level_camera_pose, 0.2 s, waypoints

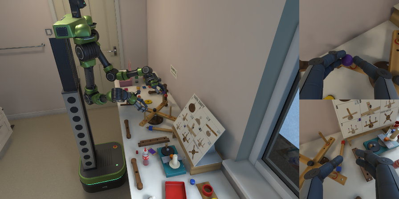R -43 724 1102, 76 64 -6, -8 1 -100, 27, tips 0 -22 145, 12 22 147, -12 22 146. L 105 787 1438, 69 72 -2, -29 25 -92, 19, tips 0 17 144, 12 -15 146, -12 -23 148. Base. Camera 996, -1 51 86, 100 2 0
R489681525576564494492501400027t500500500i500500500m500500500 L526697609569572498471525408019t500500500i500500500m500500500 B500500500

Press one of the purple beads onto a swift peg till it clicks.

L526697609569572497471525408026t500506500i500493500m500494499
